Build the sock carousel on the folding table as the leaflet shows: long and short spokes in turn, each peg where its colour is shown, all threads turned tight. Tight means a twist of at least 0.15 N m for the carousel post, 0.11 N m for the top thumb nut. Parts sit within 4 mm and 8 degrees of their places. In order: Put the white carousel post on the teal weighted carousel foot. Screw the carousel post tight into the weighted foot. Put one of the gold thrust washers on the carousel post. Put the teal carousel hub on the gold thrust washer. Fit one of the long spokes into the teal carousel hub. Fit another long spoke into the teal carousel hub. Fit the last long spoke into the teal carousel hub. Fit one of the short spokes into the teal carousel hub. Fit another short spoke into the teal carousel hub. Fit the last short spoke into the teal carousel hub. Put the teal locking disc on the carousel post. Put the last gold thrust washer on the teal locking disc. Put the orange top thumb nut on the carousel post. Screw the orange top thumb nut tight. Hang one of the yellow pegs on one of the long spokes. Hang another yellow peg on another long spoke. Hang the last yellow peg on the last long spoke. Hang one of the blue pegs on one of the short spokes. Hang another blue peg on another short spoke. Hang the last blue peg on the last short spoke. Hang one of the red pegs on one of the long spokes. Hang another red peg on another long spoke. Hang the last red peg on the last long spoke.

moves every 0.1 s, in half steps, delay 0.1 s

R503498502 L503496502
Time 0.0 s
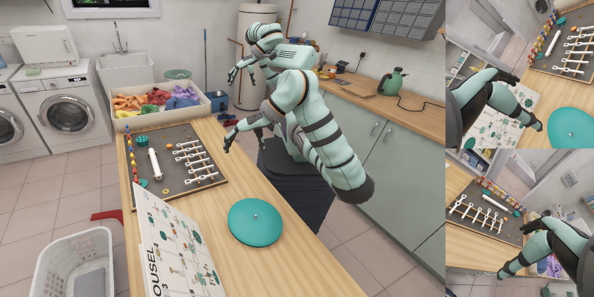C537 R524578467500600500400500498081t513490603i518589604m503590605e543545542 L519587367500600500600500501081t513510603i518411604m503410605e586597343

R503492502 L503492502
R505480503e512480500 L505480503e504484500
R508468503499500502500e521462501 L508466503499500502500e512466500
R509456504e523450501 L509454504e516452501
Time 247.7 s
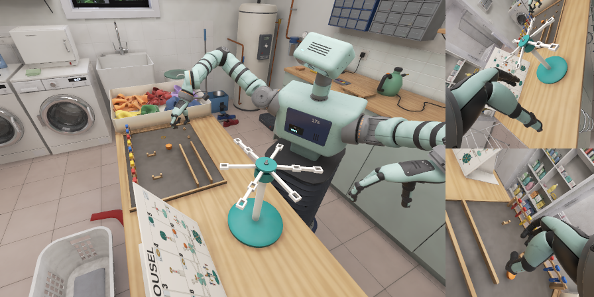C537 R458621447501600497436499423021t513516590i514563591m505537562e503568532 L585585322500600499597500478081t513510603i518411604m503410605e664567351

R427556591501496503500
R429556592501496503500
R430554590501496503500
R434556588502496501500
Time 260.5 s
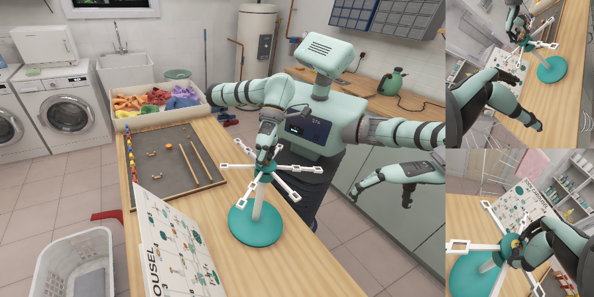C537 R533594359510599489441497419010t515523591i515554592m505538553e499579438 L585585321500600499597500478081t513510603i518411604m503410605e664567351

hold
Rt500497500i499502500
Rt499494500i499507500m500499503
Rt499492501i499509500m500499506
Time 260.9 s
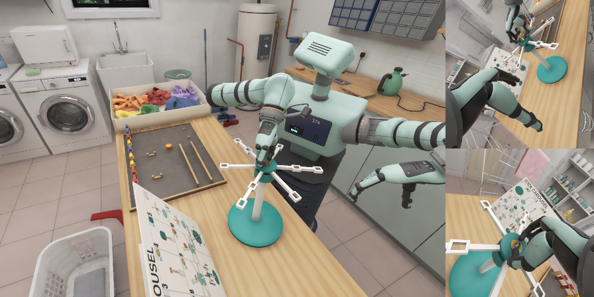C537 R533594359510599489441497419012t514522591i514555592m505538553e499579438 L585585321500600499597500478081t513510603i518411604m503410605e664567351

Rt499495500m500498506
Ri500504499m500500505
Rt500500499m500500504
hold
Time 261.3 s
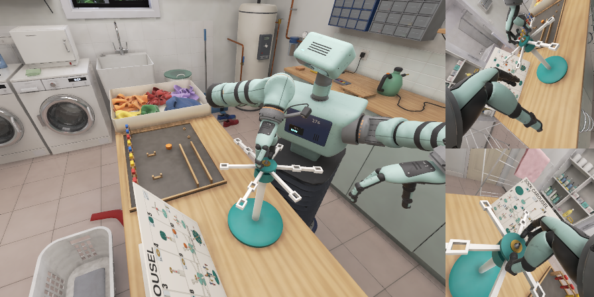C537 R533594359510599489441497419022t513515591i514563592m505536559e499579438 L585585321500600499597500478081t513510603i518411604m503410605e664567351

Rm500500502
R501494503
R500480504
R500464504
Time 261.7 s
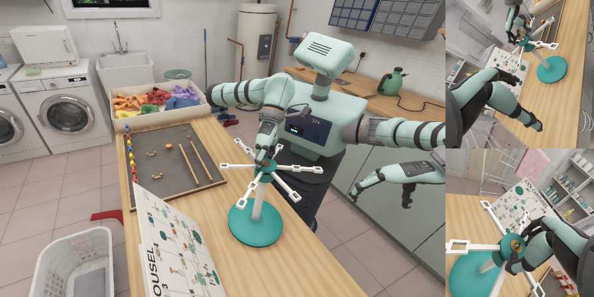C537 R533594359510599489441497419023t514515591i514564591m505536562e499579438 L585585321500600499597500478081t513510603i518411604m503410605e664567351

R500458504
R501462503
R501476503
R500490504
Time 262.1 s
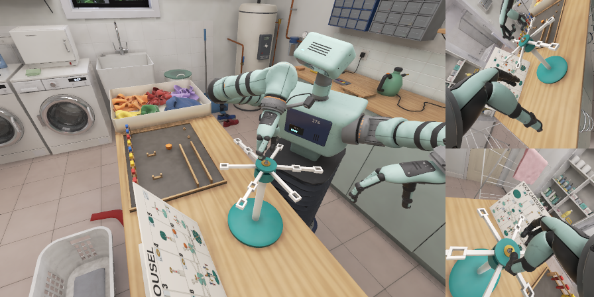C537 R533587359510599489441497419023t514515591i514564591m505536562e501574438 L585585321500600499597500478081t513510603i518411604m503410605e664567351

hold
hold
hold
Rt500499502i499502504m500500503
Rt500493509i500509511m499503517
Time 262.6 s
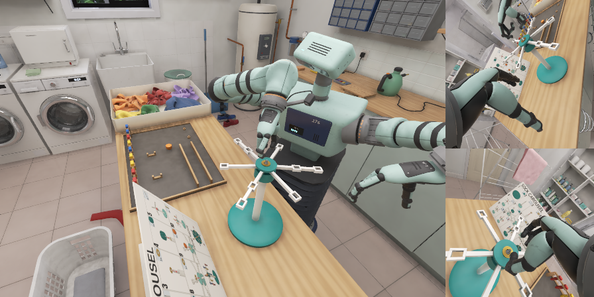C537 R533586359510599489441497419023t514515591i514564591m505536562e501574438 L585585321500600499597500478081t513510603i518411604m503410605e664567351

Rt502484513i502519513m498521536
Rt502478510i503520508m498542538
Rt501481504i504511503m499549525
Rt498490500i503506500m500531508
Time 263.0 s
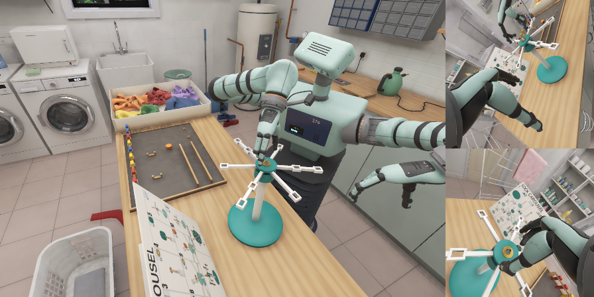C537 R533586359510599489441497419074t515493604i516587605m503572605e501574438 L585585321500600499597500478081t513510603i518411604m503410605e664567351

Rt497496499m500517500
hold
hold
R479496528500492500500t500504501i500499501m500499500
